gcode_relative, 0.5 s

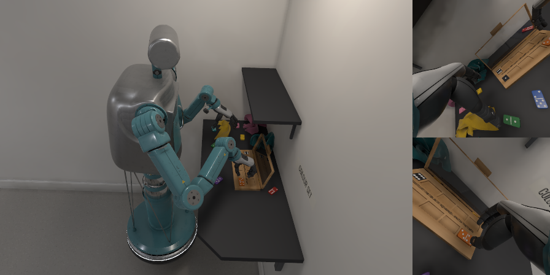R 463 -125 75, 0 0 -100, 100 2 0, 33, tips 15 23 124, 21 71 125, 4 71 125. L 379 157 149, 0 0 -100, -100 0 0, 96, tips 15 12 123, 21 -106 124, 4 -106 125. Base. Camera 262 -985 961, 1 79 -61, 100 0 3

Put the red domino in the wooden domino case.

T1 G91 G1 X-12.8 Y6.4 Z0.3 A0.2 B0.0 C0.9 S32.9
M100 (base) 15.0 1.0 -0.9
